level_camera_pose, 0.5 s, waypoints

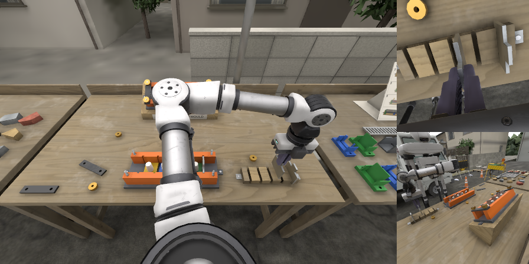R 295 463 315, 0 100 1, 100 0 1, 5. Base. Head 0 45. Camera 572, 0 71 71, 100 0 0
R574616329500600501600500501005 B500500500 E500500

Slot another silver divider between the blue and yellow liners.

R529603331500600501600500501000
